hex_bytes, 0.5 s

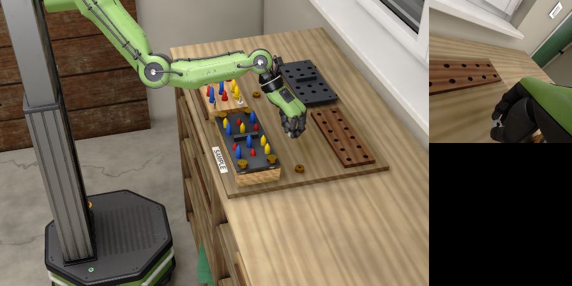R 183 981 1345, 0 100 0, 74 0 -67, 10, tips 15 32 124, 24 56 125, 6 57 126, -10 40 61. Base. Camera 1060, -2 60 80, 100 4 0

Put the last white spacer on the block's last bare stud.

7934B050C8068048A4FFF80080080080080080080080080080080D7EC800800800
